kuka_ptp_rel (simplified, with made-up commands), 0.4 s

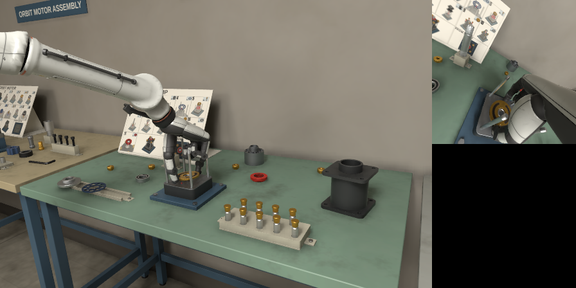R joints 17 37 75 -6 36 -14, 804 -201 70, -1 1 -100, 97 -25 -1, 44, tips 21 23 176, 21 112 178, 9 64 89, -14 61 79, -31 59 72. Torso joints 406. Base. Camera 31 -771 432, 82 49 -28, 50 -87 -5

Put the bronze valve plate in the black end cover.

GRIP(29.0)
